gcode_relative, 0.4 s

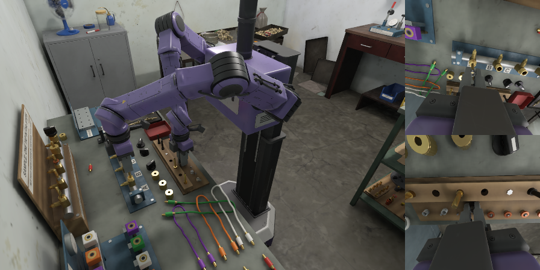R 357 58 863, 0 1 -100, 17 -99 -1, 11. L 573 103 976, -1 -1 -100, 1 -100 1, 11. Base. Camera 629 733 1548, -38 -70 -61, -88 48 -1

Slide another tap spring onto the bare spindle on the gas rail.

T1 G91 G1 X7.4 Y-6.1 Z61.3 A-0.2 B0.0 C-1.3 S0.3
T2 G91 G1 X0.4 Y-0.8 Z-31.4 A0.0 B0.0 C0.0 S0.3
